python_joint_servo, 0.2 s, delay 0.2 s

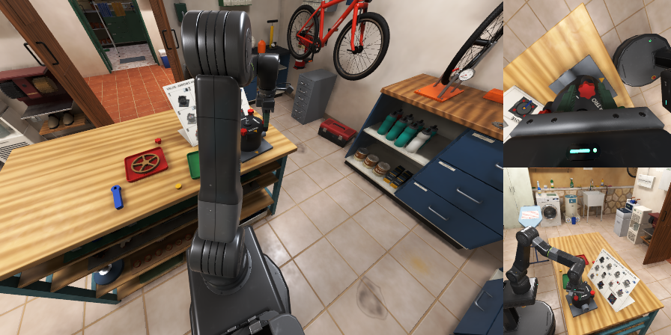R joints 30 35 67 0 78 -102, 505 -328 161, 0 0 -100, -95 31 0, 42. Torso joints 386. Base. Camera -95 -30 586, 62 -24 -74, -36 -93 0
arm.servo_j([0.516, 0.609, 1.167, -0.002, 1.365, -1.773])
arm.gripper.move(0.042)
torso.move(0.386)
base.move(0.000, 0.000, 0.000)

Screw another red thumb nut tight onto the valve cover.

arm.servo_j([0.516, 0.607, 1.170, -0.002, 1.363, -2.590])
arm.gripper.move(0.002)
